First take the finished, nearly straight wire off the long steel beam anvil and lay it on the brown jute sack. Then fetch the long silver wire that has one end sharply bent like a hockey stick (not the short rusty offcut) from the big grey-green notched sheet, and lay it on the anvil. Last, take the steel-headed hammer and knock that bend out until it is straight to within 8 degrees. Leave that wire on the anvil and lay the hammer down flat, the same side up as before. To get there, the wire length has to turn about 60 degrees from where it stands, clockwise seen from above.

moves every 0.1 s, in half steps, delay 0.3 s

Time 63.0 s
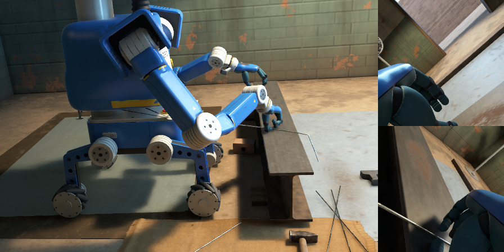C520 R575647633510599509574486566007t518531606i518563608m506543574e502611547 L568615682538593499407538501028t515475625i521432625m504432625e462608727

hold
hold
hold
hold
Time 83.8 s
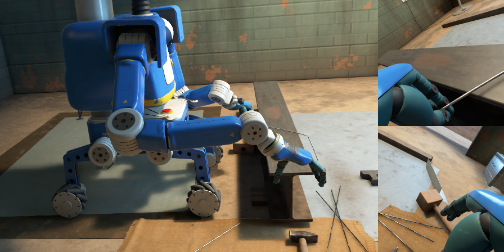C520 R566634500512596526597495476096t515488623i521604625m504606625e454588496 L553645647526596495442512419000t514455621i521452625m503454623e479623696

hold
hold
hold
hold
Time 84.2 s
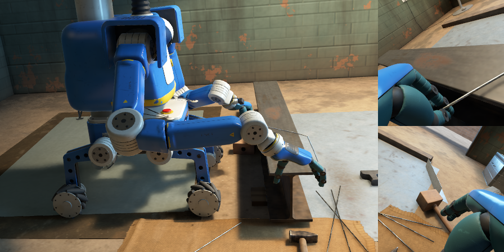C520 R566634500512596526597495476096t515488623i521604625m504606625e454588496 L553645647526596495442512419000t514455621i521452625m504454623e479623696

hold
hold
hold
hold
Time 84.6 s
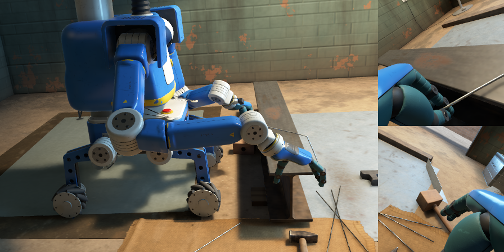C520 R566634500512596526597495476096t515488623i521604625m504606625e454588496 L553645647526596495442512419000t514455622i521452625m505454624e479623696

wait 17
Lt506472484i497524486
Lt503486494i498512495m500505498
Lt500501500i500499500m500499500
Lt500502500i501498500m500498500
Lt500503500i502497500m500496500
